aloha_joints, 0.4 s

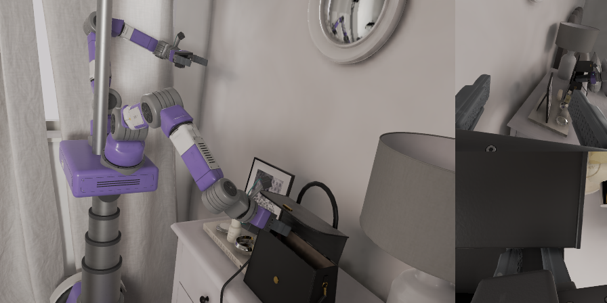R joints 93 41 20 72 60 53 50, 304 -726 1062, 88 -7 -48, 0 99 -15, 26. L joints -5 -11 -12 120 69 65 69, 382 95 1412, 38 -92 -11, -92 -38 -4, 94. Torso joints 330. Camera -352 -1485 1551, 49 82 -28, 87 -48 13
[-0.089, -0.184, -0.204, 2.091, 1.199, 1.133, 1.199, 1.00, 1.623, 0.721, 0.350, 1.254, 1.044, 0.927, 0.869, 0.28, 0.330]

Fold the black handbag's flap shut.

[-0.089, -0.184, -0.204, 2.091, 1.198, 1.133, 1.199, 1.00, 1.692, 0.682, 0.389, 1.308, 1.090, 0.921, 0.702, 0.28, 0.330]
